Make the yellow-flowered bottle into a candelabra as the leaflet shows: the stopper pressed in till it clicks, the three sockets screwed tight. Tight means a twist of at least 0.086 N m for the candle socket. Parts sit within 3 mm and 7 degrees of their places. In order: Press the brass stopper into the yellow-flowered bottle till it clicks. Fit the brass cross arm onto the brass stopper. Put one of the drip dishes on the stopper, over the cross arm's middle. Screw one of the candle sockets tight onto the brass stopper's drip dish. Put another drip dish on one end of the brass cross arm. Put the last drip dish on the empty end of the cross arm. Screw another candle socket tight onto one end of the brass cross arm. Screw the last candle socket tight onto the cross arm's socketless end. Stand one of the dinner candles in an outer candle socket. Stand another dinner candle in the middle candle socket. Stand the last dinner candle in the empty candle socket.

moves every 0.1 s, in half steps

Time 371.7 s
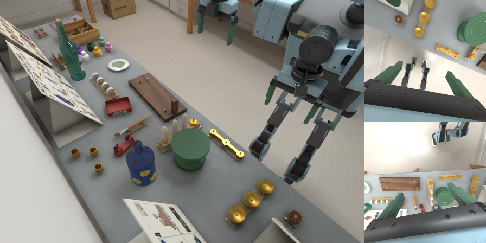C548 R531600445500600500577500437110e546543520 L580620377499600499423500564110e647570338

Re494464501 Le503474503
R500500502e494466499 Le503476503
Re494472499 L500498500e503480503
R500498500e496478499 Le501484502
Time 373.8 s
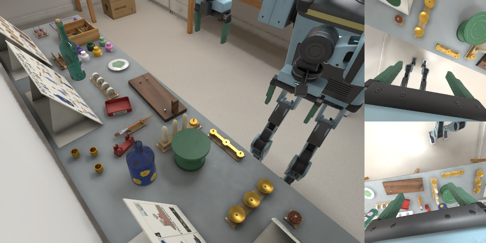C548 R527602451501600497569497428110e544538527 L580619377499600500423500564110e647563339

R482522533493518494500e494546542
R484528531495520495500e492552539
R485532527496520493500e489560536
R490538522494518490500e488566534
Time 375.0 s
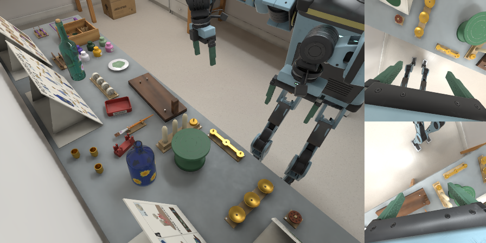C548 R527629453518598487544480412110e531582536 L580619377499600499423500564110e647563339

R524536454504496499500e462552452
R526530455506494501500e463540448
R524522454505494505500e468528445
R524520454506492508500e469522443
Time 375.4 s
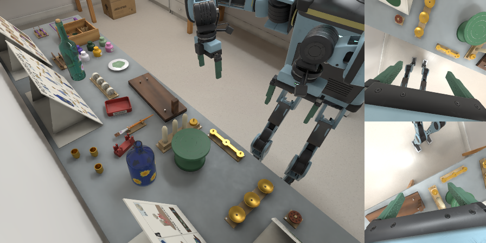C548 R532635443517598491547484413110e523591525 L580620377499600499423500564110e647563339

R521516458506492508500e473514444
R517510463506492510500e476506445
R514508466505492512500e479502450
R513506470503494511500e485498453
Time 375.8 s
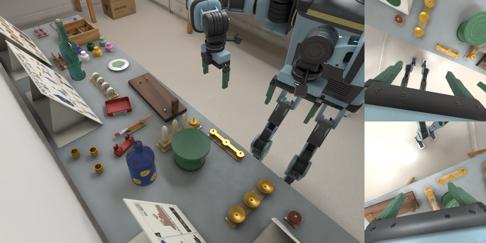C548 R536638435510599497554492416110e518593513 L580620377500600499423500564110e647563339

R510502476503494511500e487494460
R507502479504494509500e489492462
R506500485502496509500e493494471
R503498488502498507500e495494480
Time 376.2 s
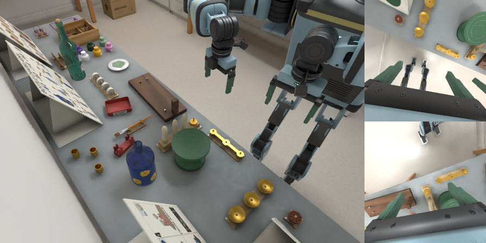C548 R538638430502600499557498418110e516591505 L580619377499600499423500564110e647563339

R503500495501498504500e498494485
R501500496
R500500498
hold
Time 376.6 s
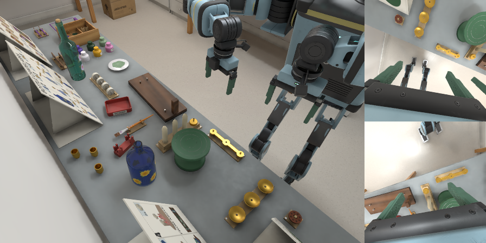C548 R538638429500600500558500418110e515591503 L580619377499600499423500564110e647563339

hold
hold
B502498500
B504493500
L498500500 B508487501
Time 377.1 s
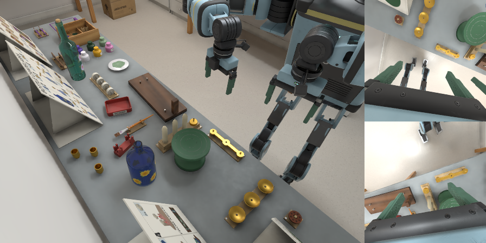C548 R537638429500600500558500418110e514591503 L579619377499600500423500564110e646563339

B511482502
B514478502
B517474501
B519470502
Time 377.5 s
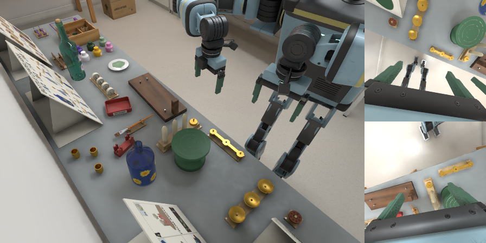C548 R526638430500600500558500419110e503591504 L568619378499600499423500564110e636563341

B521467502
B522465502
B523464502
B523464503
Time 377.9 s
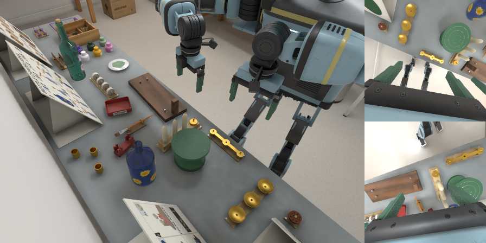C548 R508638432500600500559500419110e485591505 L551619380499600499423500563110e619563343

B522465503
B522466502
B521468502
B519470502
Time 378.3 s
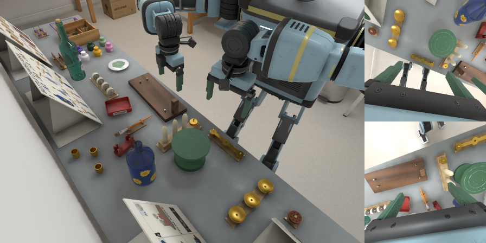C548 R491638433500600500559500420110e466591506 L534619381499600499422500563110e602563345

B516474502
B513478501
B511483501
B508488501
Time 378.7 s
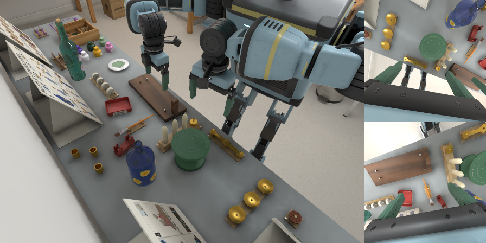C548 R479639434500600500560500420110e455591507 L522619382500600499422500562110e591563346

B505493501
hold
hold
B500499500
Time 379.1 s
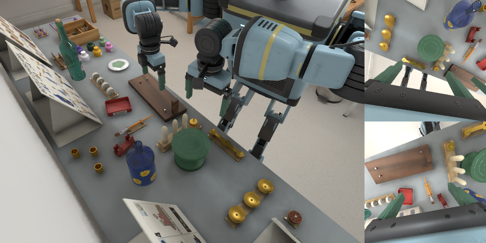C548 R477638433500600500560500420110e452591507 L520619382499600499422500562110e589563346

B501498500
B502497500
B503496500
B503495500
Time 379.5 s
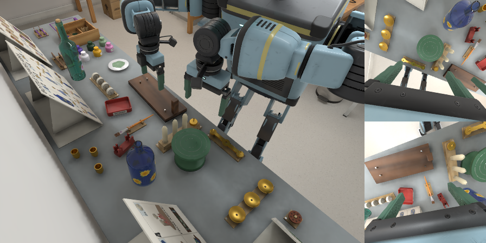C548 R476638433500600500560500420110e451591507 L519619382499600499422500562110e587563346

B503494500
B504494501
B504494501
B504493500
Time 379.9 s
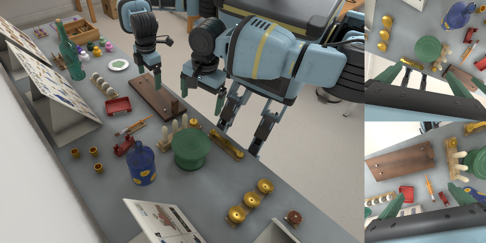C548 R473638434500600500560500420110e448591507 L516619383499600499422500562110e585563347

B505493500
R500500502 B505492501
B505492501
B505491500
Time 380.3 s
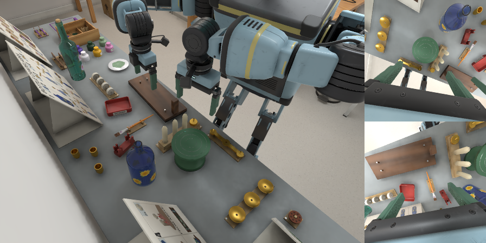C548 R469638434500600500560500420110e444591507 L512619383499600499421500562110e581563347

B506491500
B506491501
B506491501
B506491501
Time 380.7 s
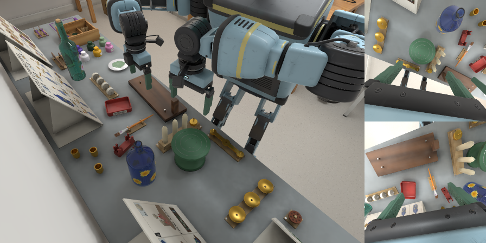C548 R464638434500600500560500420110e439591507 L508619383499600499421500562110e576563347

B505491500
B505491500
B506491501
B506492501
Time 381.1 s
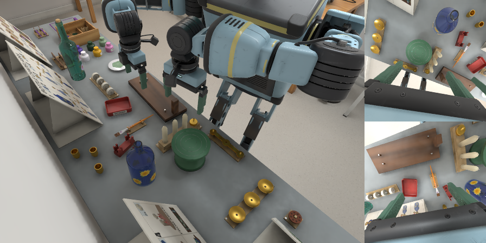C548 R460638435500600500560500420110e435591508 L503619384499600499421500562110e572563348

B505492500
B505492500
B505493501
B504493501
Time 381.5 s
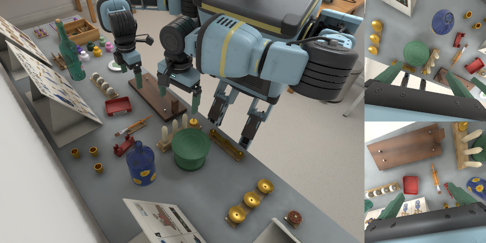C548 R456638435500600500561500420110e430591508 L499619384499600499421500562110e568563348

B504493500
B504494500
B503495500
B503496501
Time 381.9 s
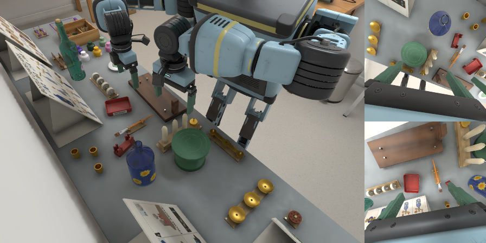C548 R453639435500600500561500420110e427591508 L496619384499600499421500561110e565563349

B502496501
B502497500
B501498500
B501499500
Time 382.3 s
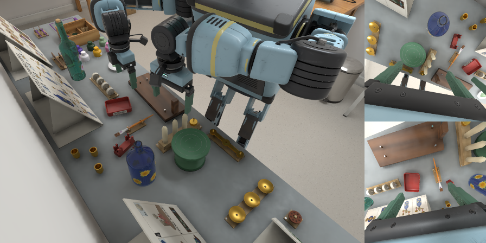C548 R451639435500600500561500421110e426591508 L495619384499600499421500561110e564563349

hold
hold
hold
hold
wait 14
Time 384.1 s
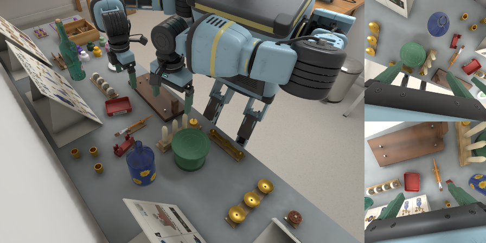C548 R451638435500600500561500421110e426591508 L495619384499600499421500561110e563563349

R500500500500500500460 L506502493500490500460
R500500500500500500460 L514504485500480498460
R500500500500500500460 L525508473500464498465
R500500500500500500460 L531512464500450500500
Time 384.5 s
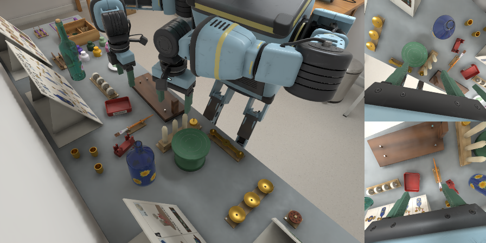C548 R451638435500600500561500421075e426591508 L498620381500600500413500549074e567563347

R500500500500500500473 L537514458500442500500
R502500499 L540514456500438500500
R515502498500506500500 L540514456500436500500e548494481
R531502493502512500500 L540514456500436500500e547494483
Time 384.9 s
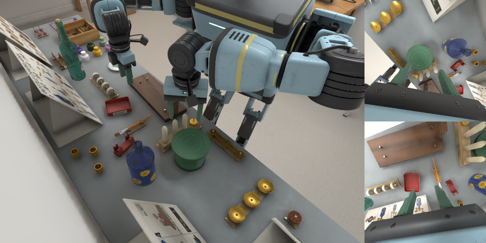C548 R453639435500600500559500420048e425591507 L506623372500600500400500504068e577563342

R552504488502522500500 L540514454500436500500e547496485
R572506483500530500500 L540516454500438498500
R587508480500534500500 L540514454500438498500
R592506479500538500500 L540512454498436500500
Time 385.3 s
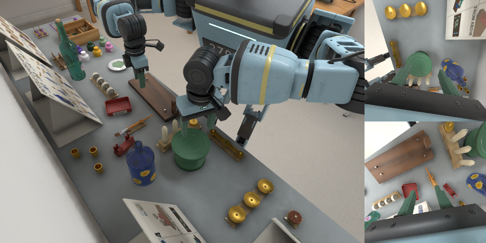C548 R467640431500600500542500409048e424593496 L514626362500600500409500458068e587563338

R594508480500538500500 L540514454498436500500
R594508480500538498500e511506404 L540516456500438500500e548500489
R594508480500538498500e518504400 L540514456500438500500e547498493
R594508478500538500500e526508393 L540514454500436500500e545500494
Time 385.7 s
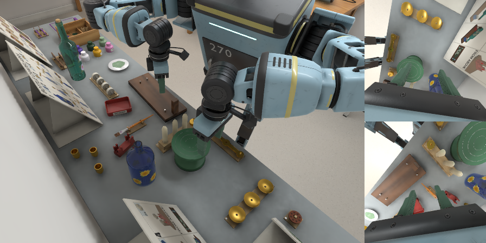C548 R487641427500600500514500401048e426594474 L523629352500600500439500421068e598563336

R594512480500540500500e535514391 L540516454500436500500
R594514480500540498500e544516396 L540514454498438500500
R591526481500538498500 L540514456499438498500
R585542482500534500500 L540516456500436500500
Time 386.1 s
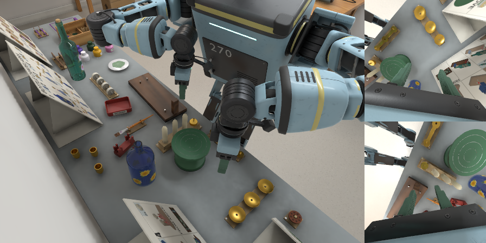C548 R507645423500600500485500401048e436598451 L532633342500600500483500401068e607564335

R563562485500526500500 L540520456500436500500
R542578490500518500500 L540524454500438500500
R519586497 L540534456499438498500e533510500
R504584501 L539546458499438498500e529514499
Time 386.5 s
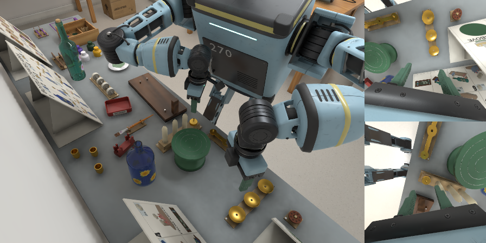C548 R518661421499600501472500404048e444609443 L541639332500600500531500405068e616567335

R498566501 L534560461498444500500e524524496
R498546501 L528578468500454500500e516534496
R500524500 L519588480500472500500e498536493
L508588492500488500500
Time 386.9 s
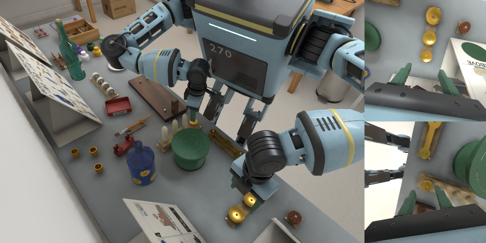C548 R517672421500600501472501404048e444616446 L547655325500600500561500421068e618574334

L502586499
R500504502 L501588502
L500566502
L500546500
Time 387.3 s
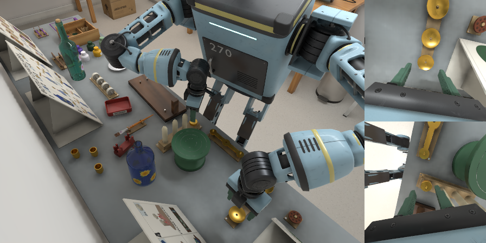C548 R517672421500600500472500404048e444615446 L547672325500600500562500422068e615582332

L500524500
hold
hold
hold
hold
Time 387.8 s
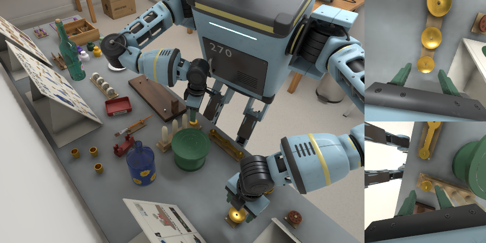C548 R517672421500600500472500404048e444615446 L547675325500600500562500422068e614584332

R500502500500498500500
R498506500500492500500
R496510499500486500500
R496516499500482500500
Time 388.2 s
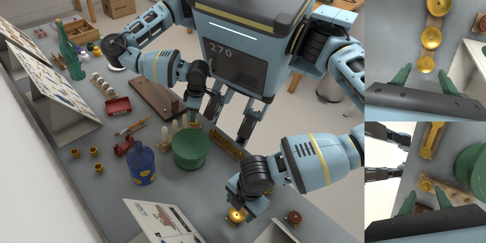C548 R517673421500600500479500402048e444615446 L547675325500600500562500422068e614584332

R496526499500482500500
R496534499498486500500
R498534500500492500500
R498528500
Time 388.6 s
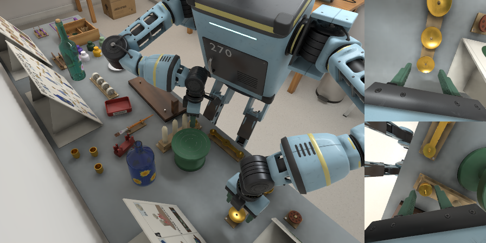C548 R516680420500600500488500401048e444617447 L547675325500600500562500422068e614584332

R500516500
hold
hold
hold
R500500500500500500460
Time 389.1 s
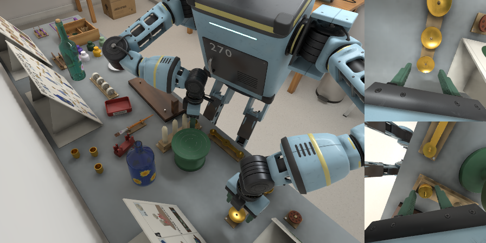C548 R516682420500600500488500401048e444618448 L547675325500600500562500422068e614584332

R500500500500500500460
R500500500500500500460
R500500500500500500490
R500490500500500500490
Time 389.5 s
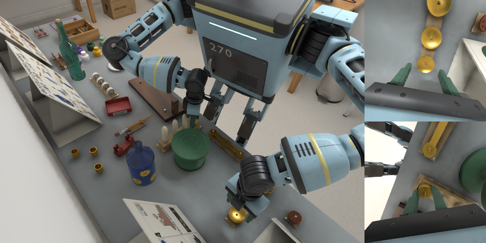C548 R516681420500600500488500401032e444618448 L547675325500600500562500422068e614584332

R500474500500500500490
R500450498
R500422498
R500402498e490442481
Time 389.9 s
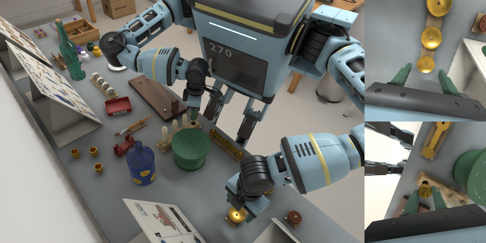C548 R516668420500600500488500401032e443613446 L547675325500600500562500422068e614584332

R497394495500500500500e490434481
R487396485500506500500e488436491
R474404471500512500500e485440501
R456422454500520500500e480448514
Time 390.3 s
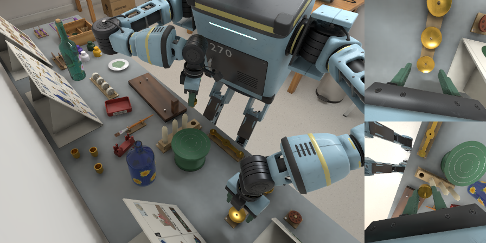C548 R512647416500600500482500402032e441599444 L547675325500600500562500422068e614584332

R440448436500526498500e480464522
R430464425500530500500
R426472422500532500500
R426474422500534500500
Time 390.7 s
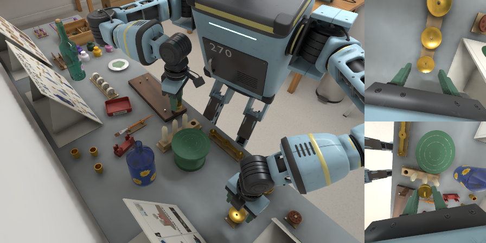C548 R497639400501600500459501409032e437593448 L547675325500600500562500422068e614584332

R428474423500532500500
R428474423500532502500
R428474423500532502500
R430476423500532502500
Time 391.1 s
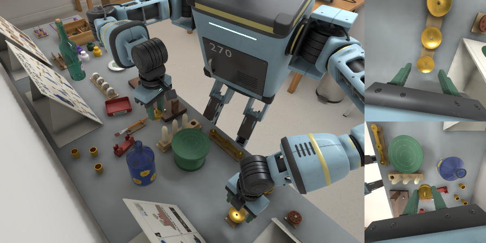C548 R482633383500600501438501421032e438590447 L547675325500600500562500422068e614584332

R432480426498532501500
R435486430498530501500
R440492436500526502500
R456504452500518502500
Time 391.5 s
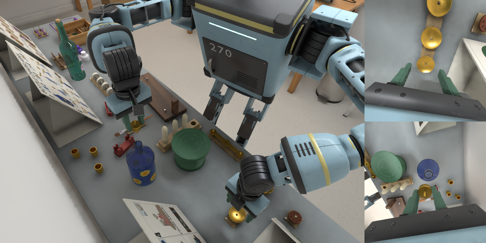C548 R468630368500600501423501436032e442587441 L547675325500600500562500422068e614584332

R479522476500510502500
R494528492
hold
hold
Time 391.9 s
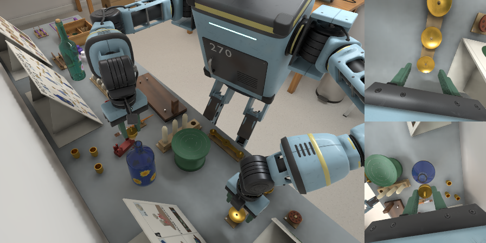C548 R466634366500600500421500438032e443589440 L547675325500600500562500421068e614584332

hold
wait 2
R502500499
R505502495
R508502492
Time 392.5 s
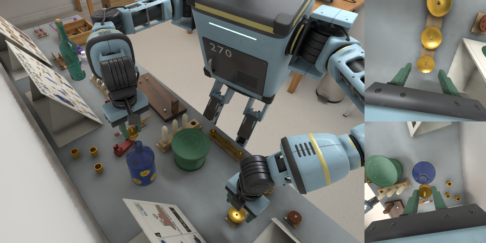C548 R467634366500600500421500438032e443589439 L547675325500600500562500422068e614584332

R508500492
R508500492
R508500492
R508502492
